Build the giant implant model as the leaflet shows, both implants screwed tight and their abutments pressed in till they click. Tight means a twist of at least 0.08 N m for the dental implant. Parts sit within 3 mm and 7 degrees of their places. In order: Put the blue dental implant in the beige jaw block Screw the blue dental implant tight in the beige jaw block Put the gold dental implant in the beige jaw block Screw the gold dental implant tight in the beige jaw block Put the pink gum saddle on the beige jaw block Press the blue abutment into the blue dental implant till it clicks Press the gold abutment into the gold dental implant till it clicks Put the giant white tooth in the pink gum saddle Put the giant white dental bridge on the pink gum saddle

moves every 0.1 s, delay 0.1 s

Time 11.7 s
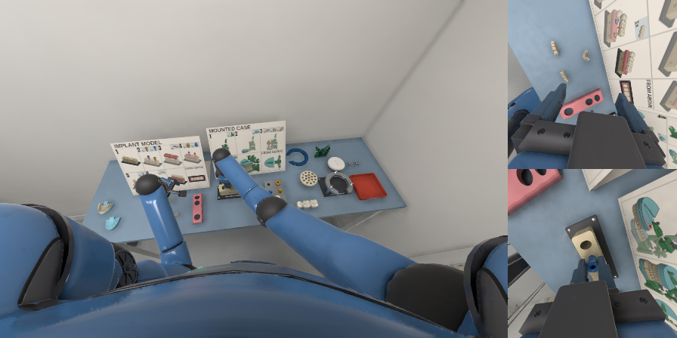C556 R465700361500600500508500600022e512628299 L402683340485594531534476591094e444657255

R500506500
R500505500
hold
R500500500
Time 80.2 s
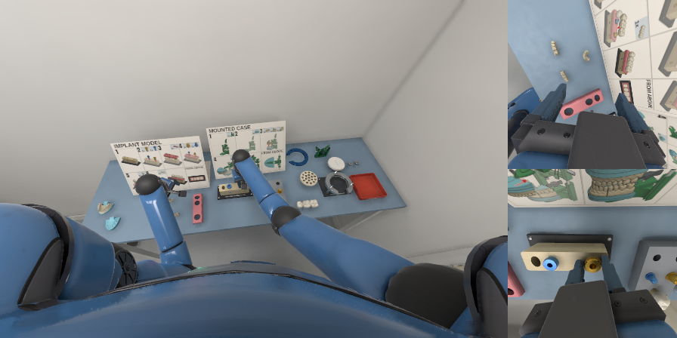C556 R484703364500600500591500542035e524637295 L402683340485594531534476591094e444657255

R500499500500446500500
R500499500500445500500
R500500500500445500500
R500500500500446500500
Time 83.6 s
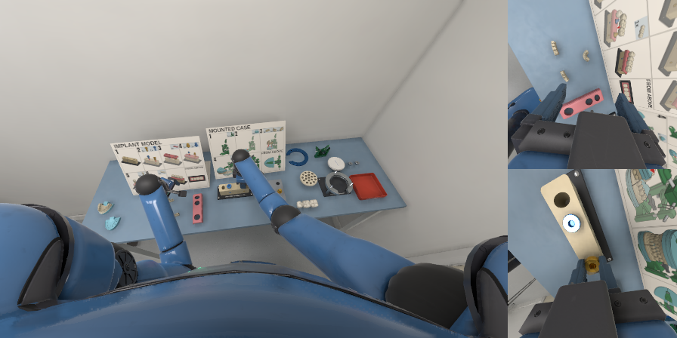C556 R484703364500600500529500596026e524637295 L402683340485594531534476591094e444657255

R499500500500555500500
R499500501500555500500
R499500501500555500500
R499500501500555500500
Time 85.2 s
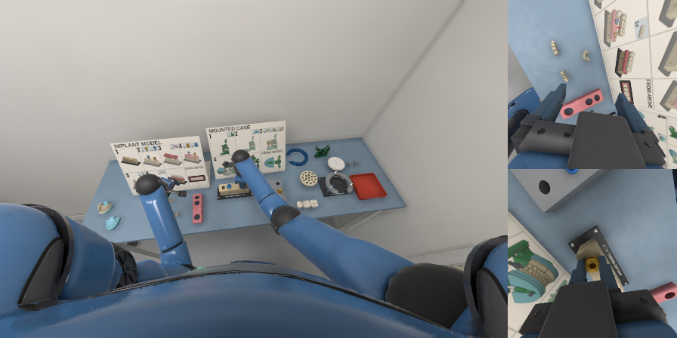C556 R484704364500600500471500404027e524637295 L402683340485594531534476591094e444657255

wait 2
R500500500
hold
R500500500500501500515
R500500500500501500511
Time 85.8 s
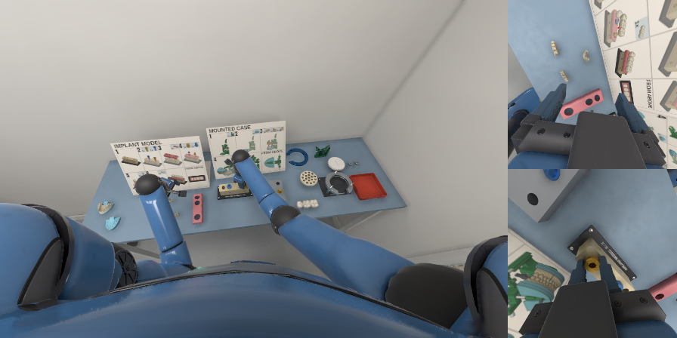C556 R484704364500600500459500409027e524637295 L402683340485594531534476591094e444657255

hold
hold
hold
hold
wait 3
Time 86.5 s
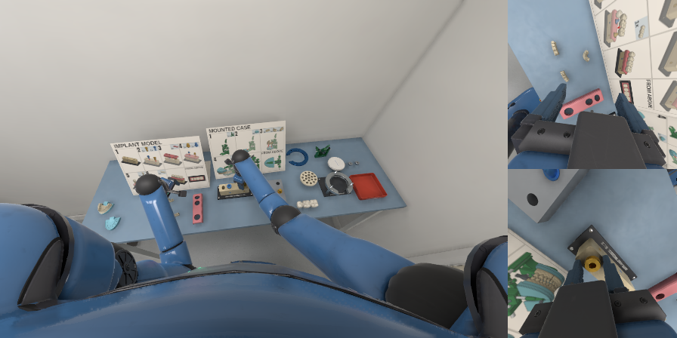C556 R484704364500600500458500409038e524637295 L402683340485594531534476591094e444657255

hold
R502490499 L504504498499505501500
R505482498502500500504 L508508497498510502494
R518481494506500502500 L514513495498517504500
R531484489510499503508 L518518493497522505489
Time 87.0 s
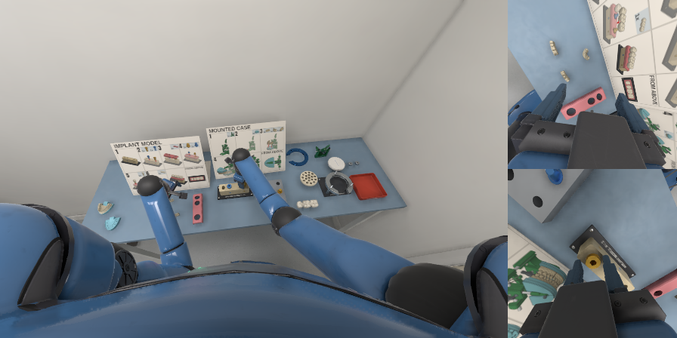C556 R485700363500600501458501409038e525638293 L404684339486594530541478588094e445657254

R541485486513499503500 L521521491497525506500
R545485485514499503500 L523522490497528507494
R547486484512499503500 L523523490497529507500
R547487484510499501503 L522523491497529506496
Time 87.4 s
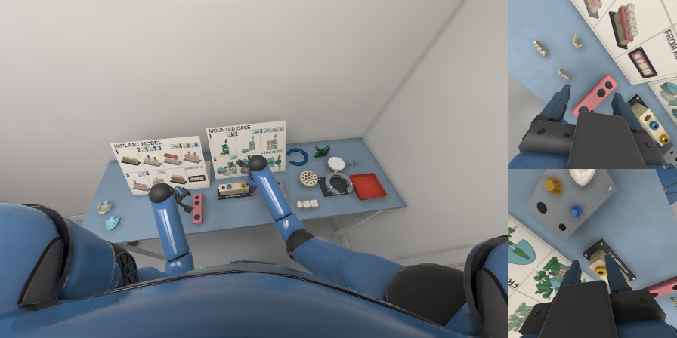C556 R503692358494597522459517410046e541652272 L414695335489595530577488563079e448656244

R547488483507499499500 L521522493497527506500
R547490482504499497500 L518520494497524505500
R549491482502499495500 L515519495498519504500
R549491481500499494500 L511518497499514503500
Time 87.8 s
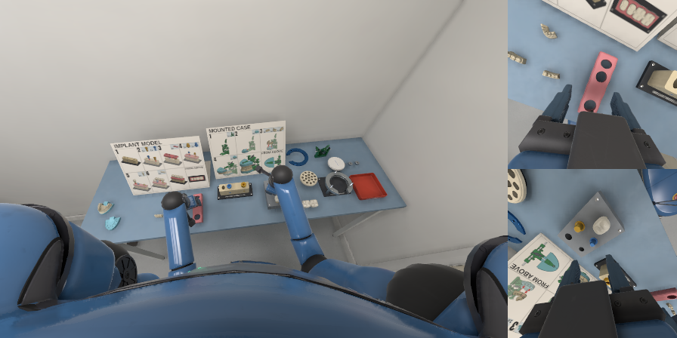C556 R521687351494595530461526412049e548656261 L422703332493595529595497532075e449656239

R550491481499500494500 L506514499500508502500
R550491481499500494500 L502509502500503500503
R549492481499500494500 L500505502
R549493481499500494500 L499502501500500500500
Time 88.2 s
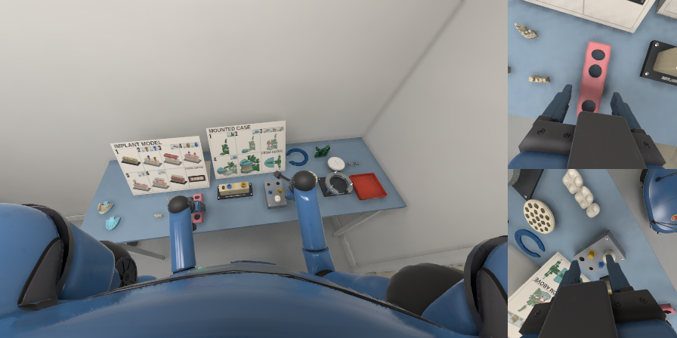C556 R543683343501595531464529411049e552657251 L425710332494595530598500519075e449656238

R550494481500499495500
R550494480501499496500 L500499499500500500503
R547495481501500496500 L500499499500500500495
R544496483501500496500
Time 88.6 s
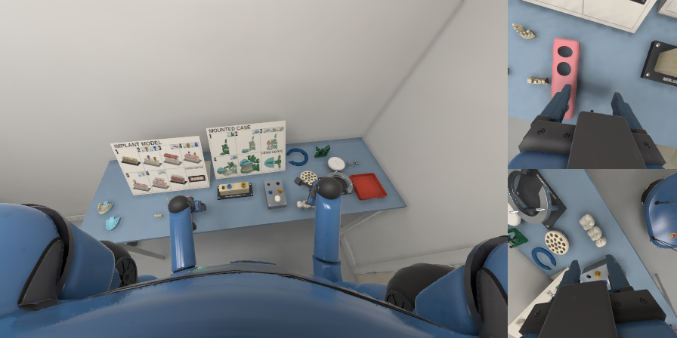C556 R567680333507595531467532411049e552657242 L425710332494595530598500519078e449656238

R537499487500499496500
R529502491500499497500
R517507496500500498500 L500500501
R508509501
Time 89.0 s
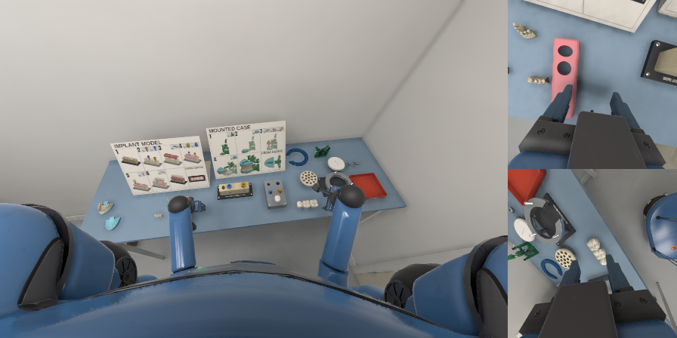C556 R580679329510594532469534411049e551657241 L425710332494595530598500519073e449656238

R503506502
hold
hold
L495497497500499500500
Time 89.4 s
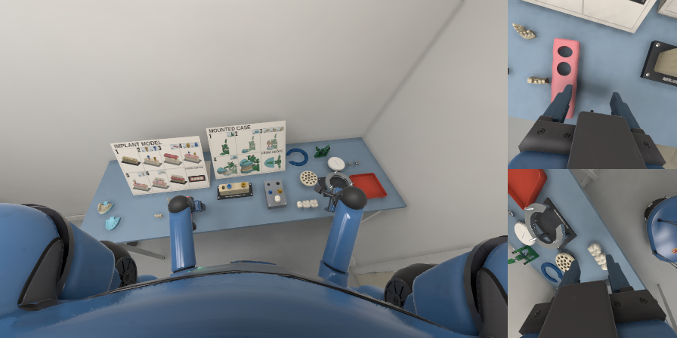C556 R582682329511594532469534411049e551657240 L425710332494595529598500519073e449656238

L488494494500498500500
L479493492500497500500
L473495491500497500500
L474499493500497500500
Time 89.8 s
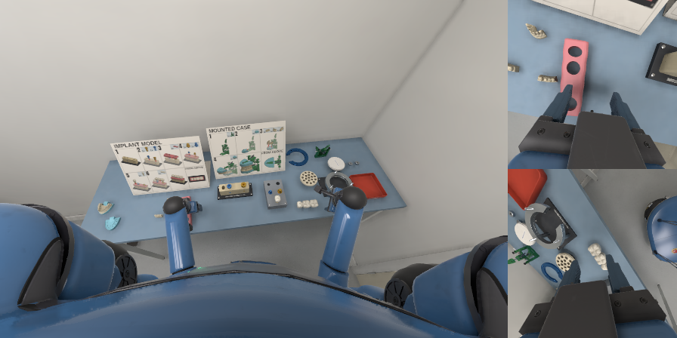C556 R582682329512594532469534411049e551657240 L418708330493595529598500522073e451656238

L479503496500497500500
L488506499
L496507501
hold
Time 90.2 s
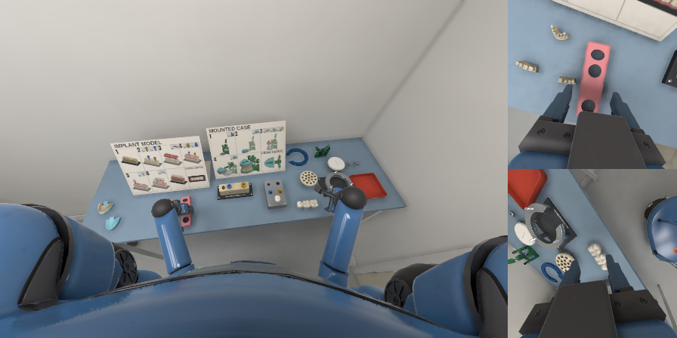C556 R582682329512594532469534411049e551657240 L411709328493595529597499525073e452656240

L500501500
hold
hold
L500505502
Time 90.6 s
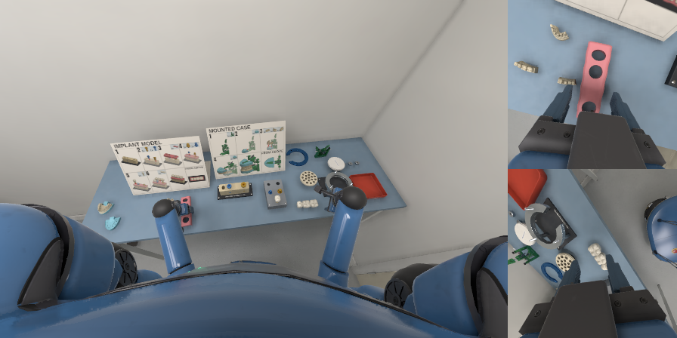C556 R582682329512594532469534411049e551657240 L411710328493595529597500525073e451656240

L499511504
L499514504
L499513504
L499511503
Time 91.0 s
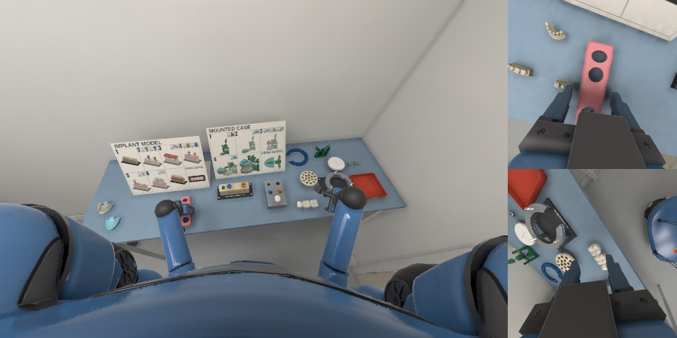C556 R582682329512594532469534411049e551657240 L410715330493595529597500525073e451656241

L500510503500500500460
R499500500 L500510502500500499460
L500510502500501498460
hold
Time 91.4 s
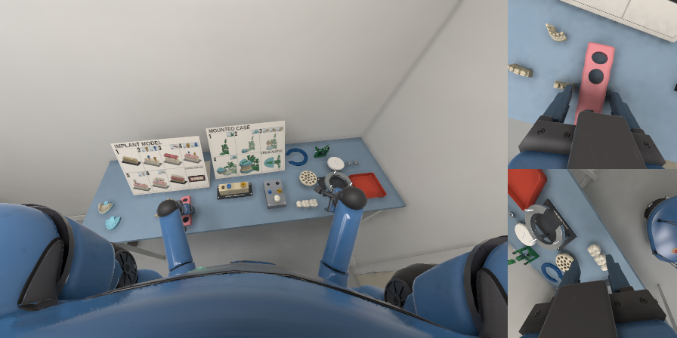C556 R582682329511594532469534411049e550657241 L409716331489595530597503526072e450656242

hold
L502509500499501496460
L503509500499501496490
L503509500499500497490
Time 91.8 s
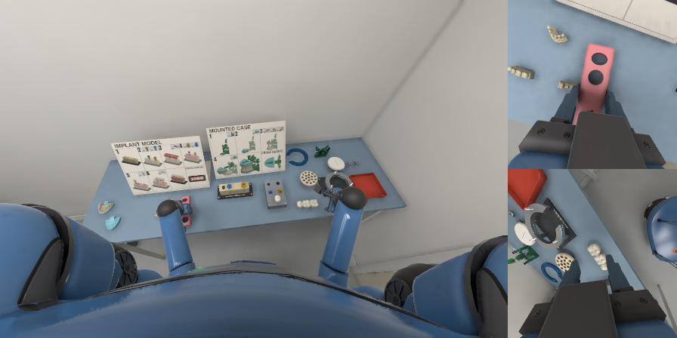C556 R582682329512594532469534411049e551657241 L409716331489595530597503525051e450656242

L503509500499500497490
hold
hold
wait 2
L503500500
